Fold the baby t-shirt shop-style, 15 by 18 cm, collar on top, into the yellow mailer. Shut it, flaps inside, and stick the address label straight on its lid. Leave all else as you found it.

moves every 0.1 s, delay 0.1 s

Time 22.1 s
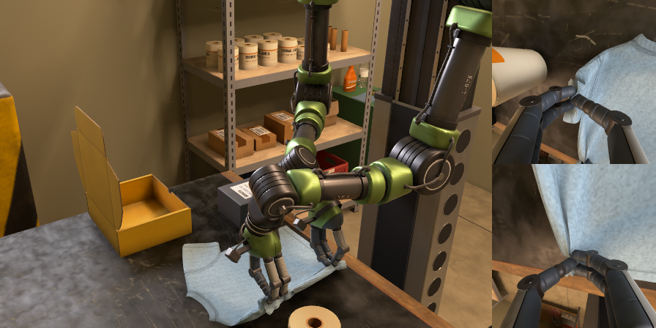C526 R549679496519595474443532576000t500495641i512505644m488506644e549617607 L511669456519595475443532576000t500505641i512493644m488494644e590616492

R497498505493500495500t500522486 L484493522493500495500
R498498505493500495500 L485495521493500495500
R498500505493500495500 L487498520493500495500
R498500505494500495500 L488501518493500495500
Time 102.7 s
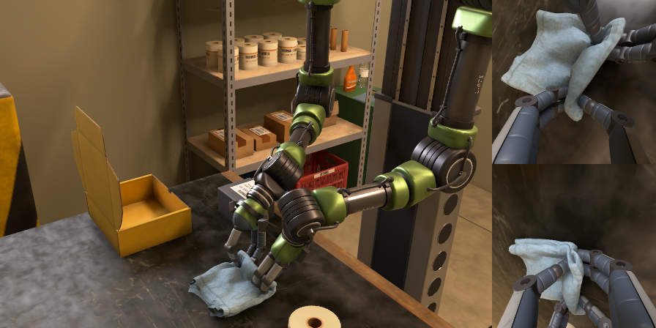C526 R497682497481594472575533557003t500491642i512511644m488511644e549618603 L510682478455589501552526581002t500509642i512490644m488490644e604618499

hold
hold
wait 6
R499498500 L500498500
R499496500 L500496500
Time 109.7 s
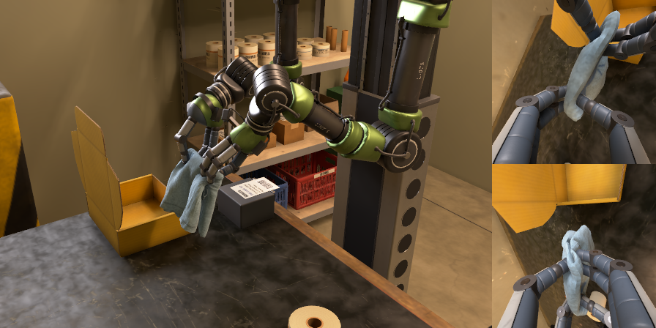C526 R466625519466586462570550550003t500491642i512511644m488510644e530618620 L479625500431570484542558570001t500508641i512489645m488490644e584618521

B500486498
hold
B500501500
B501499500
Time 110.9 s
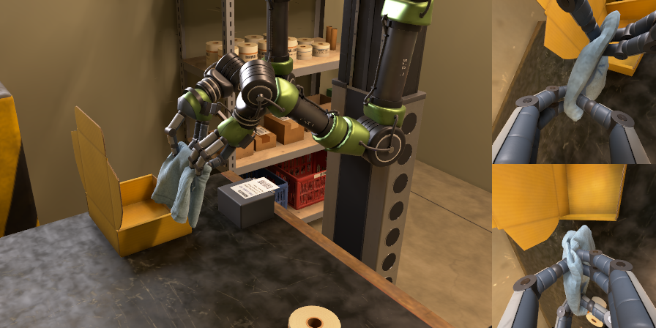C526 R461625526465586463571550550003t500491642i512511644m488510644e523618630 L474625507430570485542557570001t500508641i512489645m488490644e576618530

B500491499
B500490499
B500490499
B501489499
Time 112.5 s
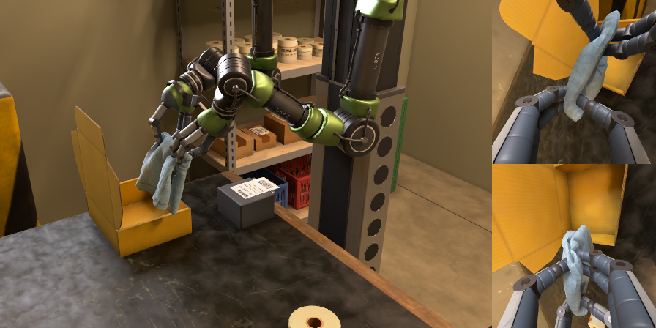C526 R449625542465586463571550549003t500491642i512511644m488510644e513618644 L462625522430570486543557570001t500508641i512489645m488490644e565618544

B500493499
B500493499
B500494499
B501495499
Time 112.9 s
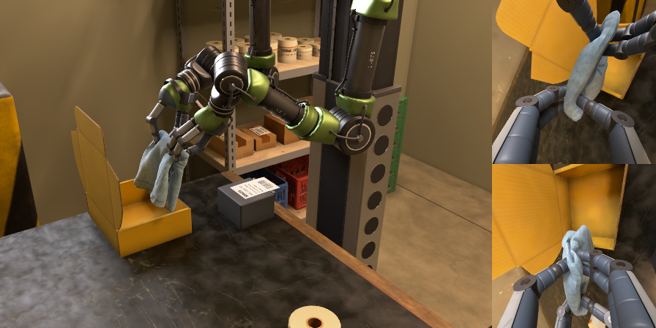C526 R447625545465586463571550549003t500491642i512511644m488510644e511618647 L460625525430570486543557569001t500508641i512489645m488490644e563618546

B500496500
B500496500
hold
hold
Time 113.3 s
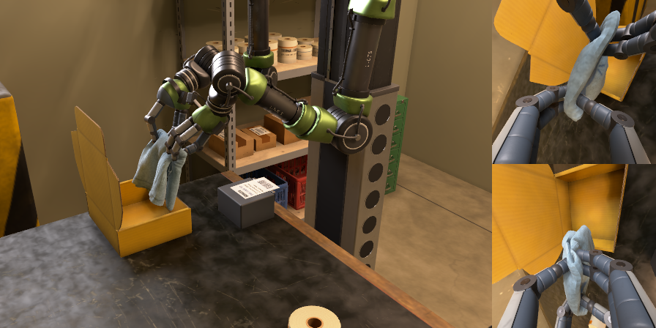C526 R446625546465586463571550549003t500491642i512511644m488510644e510618648 L459625526430570486543557569001t500508641i512489645m488490644e561618548

hold
hold
hold
hold
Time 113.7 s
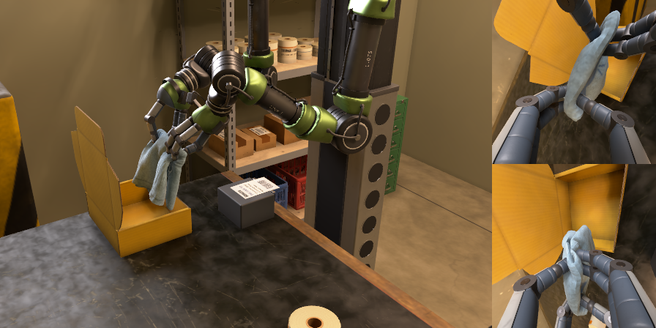C526 R446625546465586463571550549003t500491642i512511644m488510644e510618649 L459625526430570486543557569001t500508641i512489645m488490644e561618548

hold
hold
hold
hold
hold
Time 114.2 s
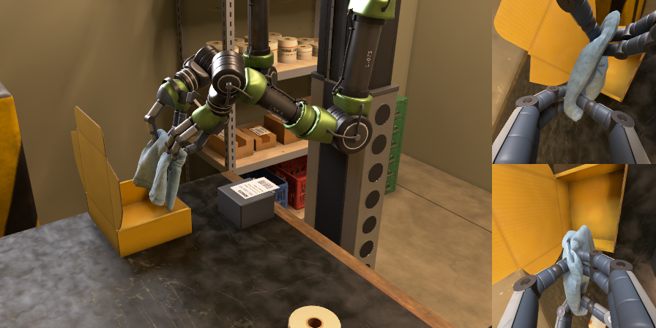C526 R446625546465586463571550549003t500491642i512511644m488510644e510618648 L459625526430570486543557569001t500508641i512489645m488490644e561618548

hold
hold
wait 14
R501500504 L501500504
R502501508 L502501508
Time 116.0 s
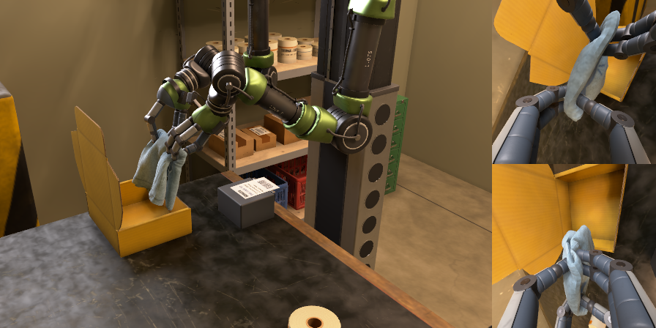C526 R446625546465586463571550549003t500491642i512511644m488510644e510618648 L459625526430570486543557569001t500508641i512489645m488490644e561618548

R503502516 L504502515
R505504523501500499500 L505503522
R506505530 L506505529
R506507534501501499500 L507507534
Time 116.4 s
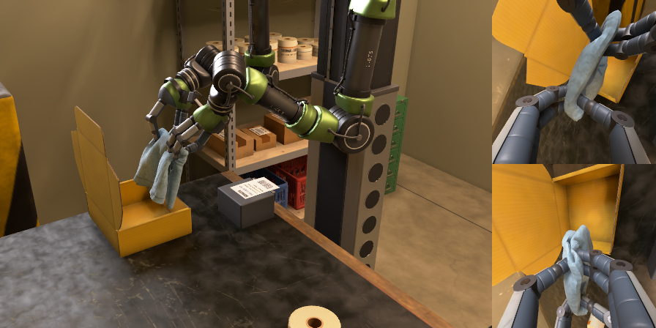C526 R447625550465586463572550549003t500491642i512511644m488510644e512618652 L460626530430570486543558569001t500508641i512489645m488490644e563618549

R506508537501501499500 L508508537
R507510539501501498500 L509509539501501499500
R508511540501500498500 L509510539
R508512539501500498500 L509511539
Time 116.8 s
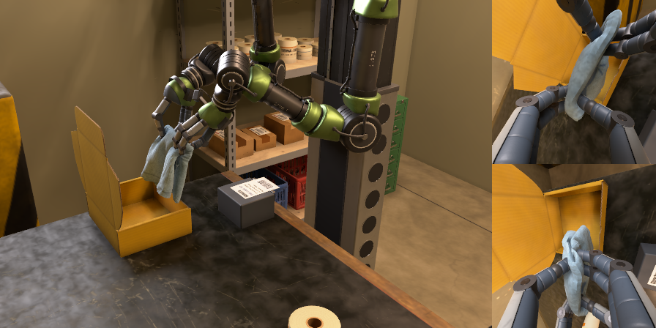C526 R449628562466587465573548549003t500491642i512511644m488510644e518616663 L462629542430570486543557569001t500508641i512489645m488490644e569619551

R508512536502501498500 L509512536
R508512531502501498500 L509512532
R508513525502501497500 L509513525501501499500
R507513519502500497500 L508513519
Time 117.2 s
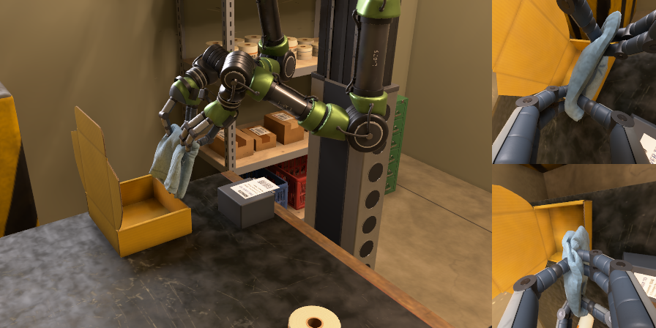C526 R451632574469589466574545549003t500491642i512511644m488510644e526611673 L464632554431571486544557569001t500508641i512489645m488490644e574619551

R507515512503500497500 L508515512501501498500
R506517508503500496500 L507518508502501497500
R505520504504500495500 L507521504503500495500
R505523504504501494500 L506523503504500494500
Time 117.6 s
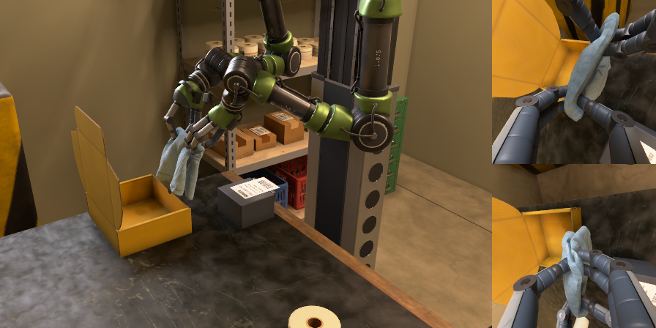C526 R454638579472591469576541551003t500491642i512511644m488510644e530609676 L466637560432572488546555570001t500508641i512489645m488490644e577618551

R505524503504500493500 L505524502505500493500
R504523503504500493500 L505522502505500493500
R503518502504500494500 L504518501504500494500
R502513501503500496500 L503513501504500495500
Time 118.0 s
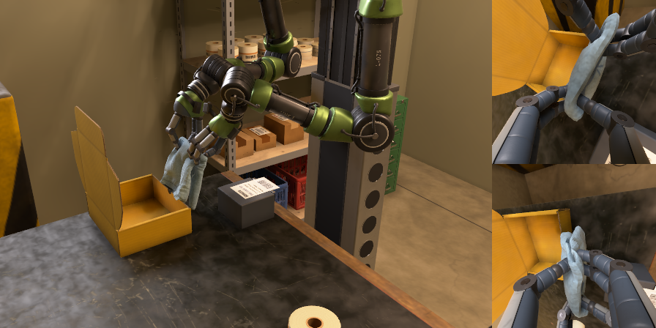C526 R455646580479594473579533552003t500491642i512511644m488511644e530610675 L468645561437577491550548572001t500508641i512490645m488490644e577618551

R500507499503500497500 L500507499503500496500
R496502498502500498500 L497503497502500497500
R492499495 L492499494501500498500
R488498492501500499500 L488498492501500498500
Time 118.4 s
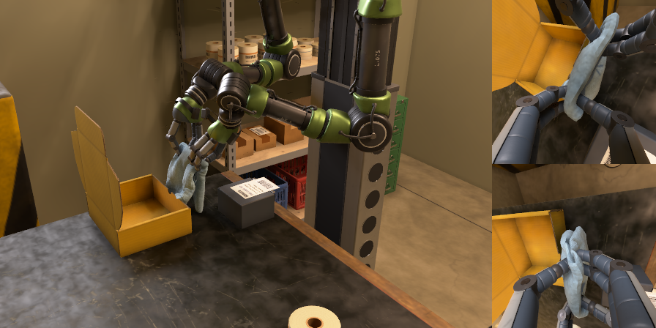C526 R455649580483596476580527553003t500491642i512511644m488511644e529611672 L468649561441581494552543574001t500508641i512490645m488490644e575619551

R484498490501500499500 L485498489501500498500
R481497488 L482497488501500498500
R481498487501500499500 L481498487
R481498487 L481497487501501499500
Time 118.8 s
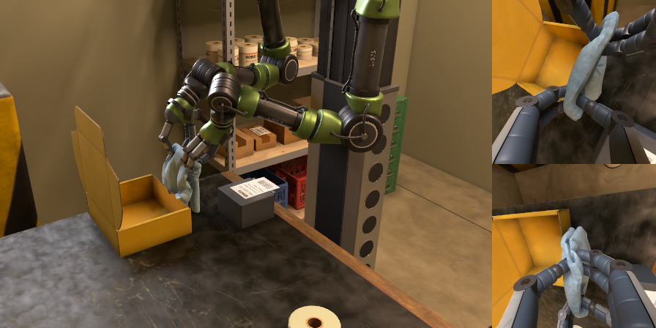C526 R450648577484596477581526553003t500491642i512511644m488511644e526614666 L463649558443582495553541575001t500508641i512490644m488490644e569619551

R482497488500500499500 L483497487
R484497490 L485497489501500499500
R488497492 L489498492
R492498495 L492498494
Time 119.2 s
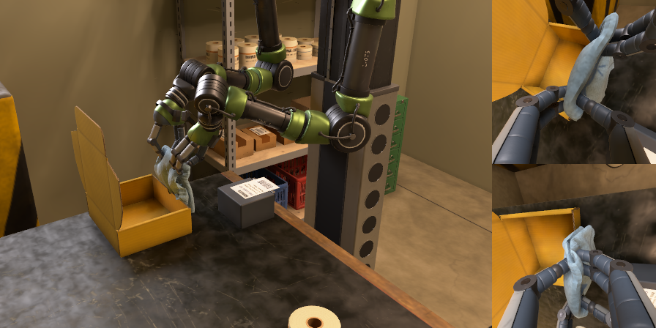C526 R444648573486596478581524554003t500491642i512511644m488511644e522616659 L457648553444583496554539575001t500508641i512490644m488490644e561618550

R496499497
hold
hold
L501499500
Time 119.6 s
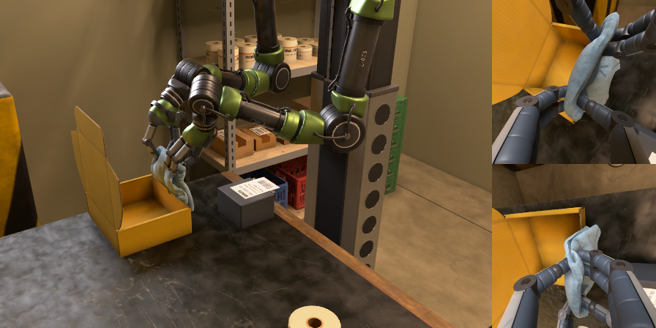C526 R441648571486596478581524554003t500491642i512511644m488511644e520617656 L455648552445583496553539575001t500508641i512490644m488490644e559618550

hold
hold
hold
hold
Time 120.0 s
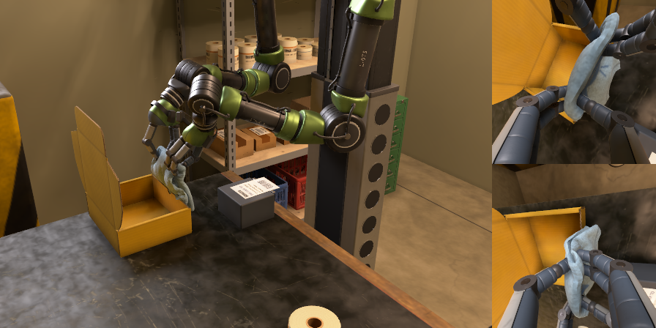C526 R441648571486596478581524554003t500491642i512511644m488511644e520617656 L455648552445583496553539575001t500508641i512490644m488490644e559618550

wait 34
R499500499 L499500499
R496500498501500499500 L496500497
R492500495 L492501494500500499500
R488501492501500499500 L489501492
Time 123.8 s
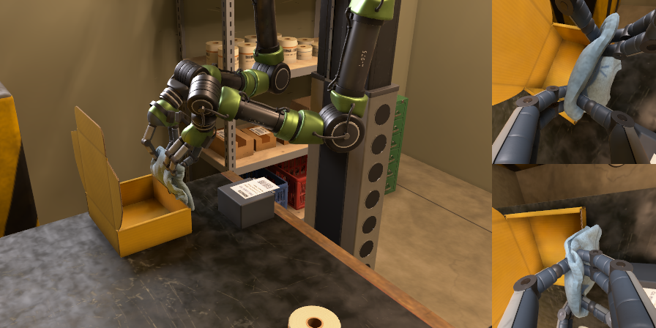C526 R441648571486597478581524554003t500491642i512511644m488511644e519617656 L454648551445583496553539575001t500508641i512490644m488490644e558618550

R485502490501500499500 L486502490501500499500
R484503489501500499500 L485502489501500499500
R484503490501500499500 L484503488501500498500
R485503490501500499500 L485503489501500498500
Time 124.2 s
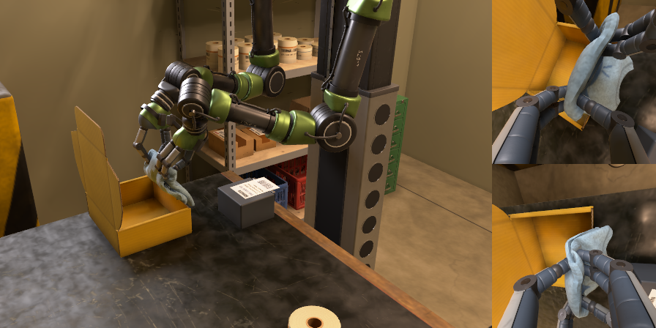C526 R435649567488597479581522554003t500491642i512511644m488511645e515618650 L449649548446584497554537576001t500508641i512490644m488490644e553617548

R486504491 L486504490501500498500
R487505491 L487505491
R487507492 L488506491501500498500
R488508492 L489507491
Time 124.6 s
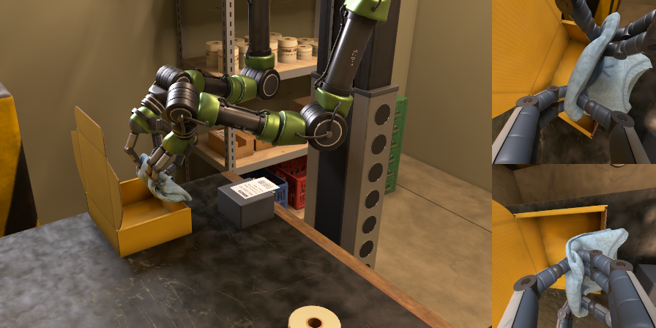C526 R430651564489597480581521554003t500491642i512511644m488511645e511619646 L443651544448585498555535576001t500508641i512490644m488490644e547616547

R488509492 L489509492502500498500
R489510492 L489510492
R489510493 L489510492502500498500
R489510493 L489510492
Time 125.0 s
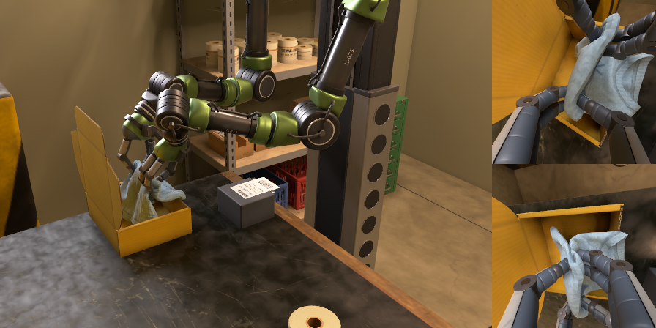C526 R426654561489597480581521554003t500491642i512511644m488511645e508619642 L439654542450586500555533577001t500508641i512490644m488490644e542614545

R489511493 L489510492501500498500
R489512493 L489512492
R488513492 L489512492501500498500
R488514492 L489514491
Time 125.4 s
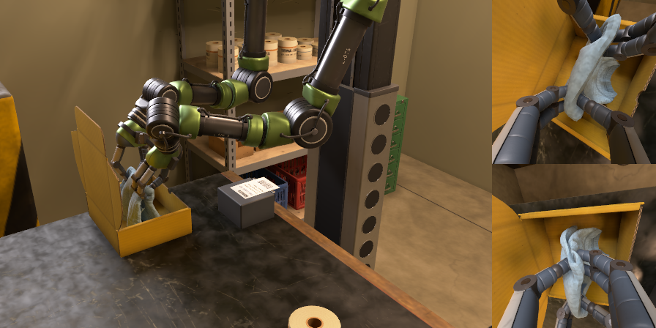C526 R422658558489597480581521554003t500491642i512511644m488511645e505619639 L435658539452588501556530577001t500508641i512490644m488490644e537613544

R489514493 L489513492501500499500
R490512493 L491513492501501499500
R493510495 L492509494
R494506496 L495506496
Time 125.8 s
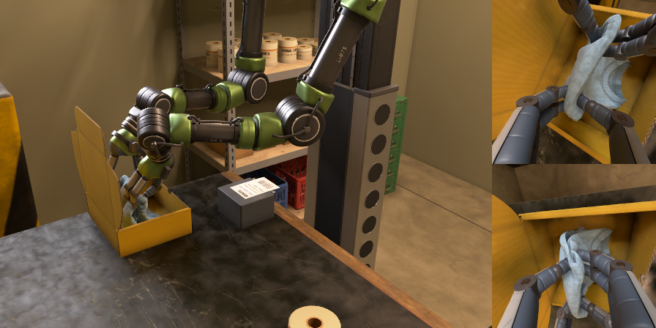C526 R418663556489597480581521554003t500491642i512511644m488511645e502618637 L431663536453588502557529577001t500508641i512490644m488490644e532610542

L498503498
R499501500
hold
hold
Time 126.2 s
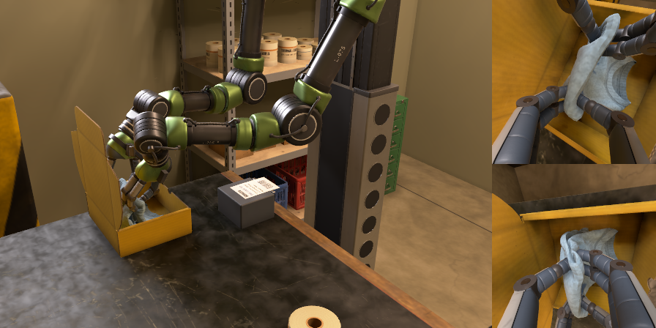C526 R417664555488597480581521554003t500491642i512511644m488511645e500618635 L430664535453588502557528577001t500508641i512490644m488490644e530610541

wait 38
R499500500 L499499499500500499500
R497500499499500501500 L497500498501500499500
R494501498 L494500496501500498500
R492501497498500502500 L492501495502500498500
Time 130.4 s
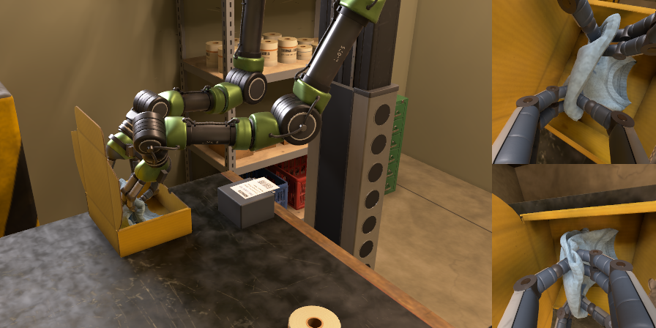C526 R416664555488597480581521554003t500491642i512511644m488511645e500618635 L429664535454589502557528577001t500508641i512490644m488490644e529609541

R490502496498500503500 L490501494502500498500
R490503496498500504500 L489503494502500498500
R491503496498500504500 L490503494501500498500
R492503497498501503500 L492503495
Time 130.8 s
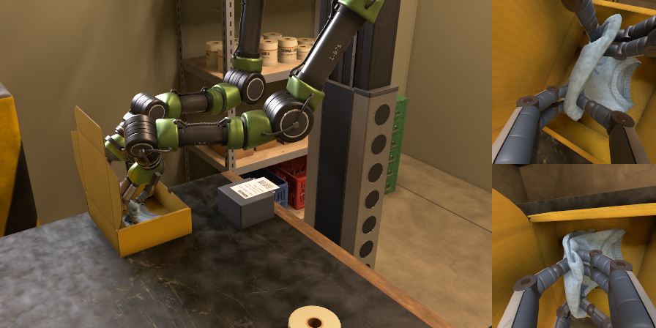C526 R413665553486596478581525554003t500491642i512511644m488511645e499618634 L426665533456590504558525578001t500508641i512490644m488491644e524606539

R495505498498501502500 L495504496
R497506499498500502500 L497506498
R498509500499500502500 L498509499
R499511501499500502500 L499511499499500501500
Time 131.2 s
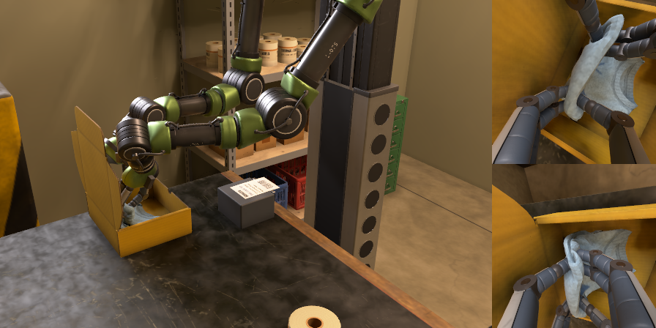C526 R411667552483595476580528553003t500491642i512511644m488511645e498618634 L423667532457590505558524578001t500508641i512490644m488491644e521604538

R499512501 L499511499499500502500
R499511501499500502500 L500511500499500502500
R500509501 L500509500
R500507501 L501507500499500501500
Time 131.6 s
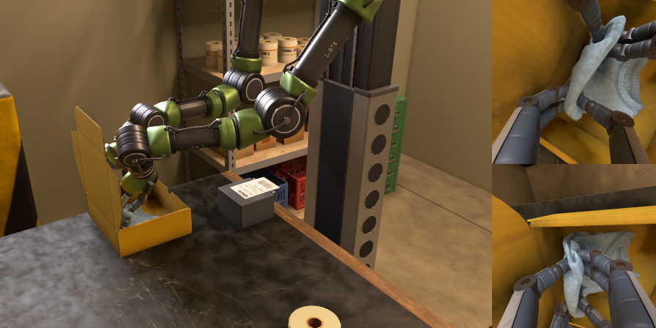C526 R410671552481595475580530553003t500491642i512511644m488511645e499618634 L422671532456590504558525578001t500508641i512490644m488491644e520603538

hold
hold
hold
hold
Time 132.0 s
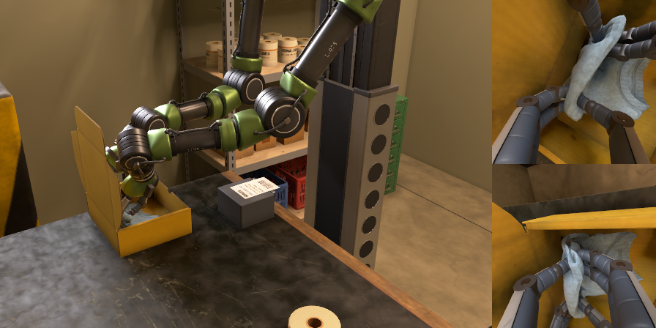C526 R410673552480595474579531552003t500491642i512511644m488511645e499618634 L422673532455589503557526578001t500508641i512490644m488491644e520603538

hold
R501500501500501500500 L502501500
R502502501500502499500 L503502500499501501500
R504504501501503499500 L504504500
R505505501501504499500 L505505500498502501500
R506505501501504498500 L506505500498502501500
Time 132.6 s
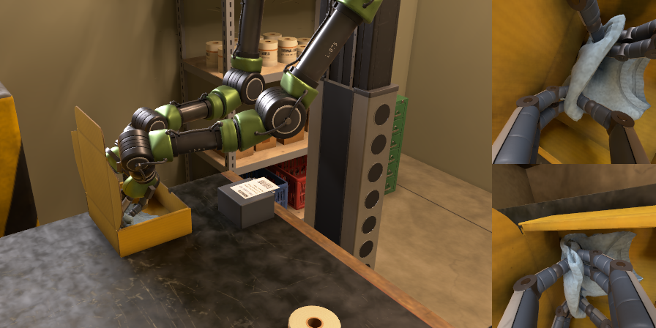C526 R410674552480595475581530551003t500491642i512511644m488511645e499618634 L422674532454589503558527577001t500508641i512490644m488491644e520604538

R507504501501505498500 L506505501498503501500
R507503502501505498500 L506503501
R508502502501505498500 L506501501499503500500
R509501503501504498500 L507500501
